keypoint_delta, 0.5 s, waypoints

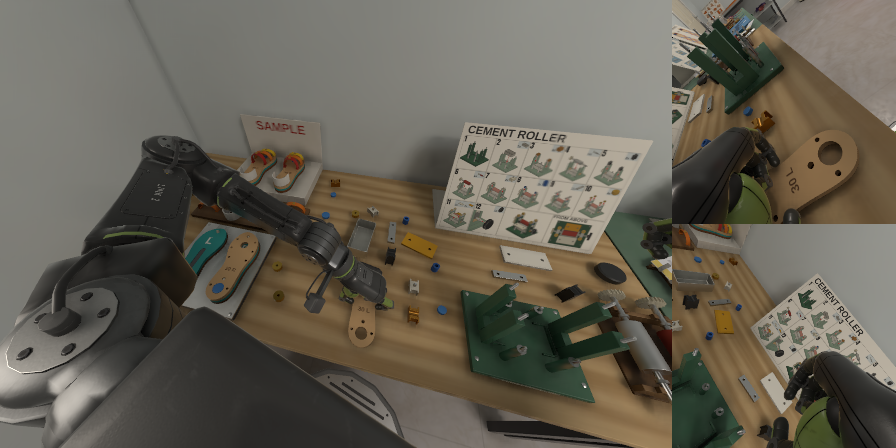R 472 282 162, 1 100 -1, -21 1 98, 10, tips 17 29 106, 17 65 108, 7 44 74, -10 40 66, -21 39 60. L 66 531 207, -1 100 0, -97 0 23, 31, tips 16 -15 108, 16 -79 109, 6 -43 74, -10 -40 66, -21 -39 59. Base. Head 29 49. Camera 535, 0 75 66, 100 0 0

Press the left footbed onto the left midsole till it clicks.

R500500500501500495499500504t500500500i500500500m500500500r500500500l500500500 L499488500515499498486499504t500493499i501508498m500500495r500499496l500500497 B500500500 E500500
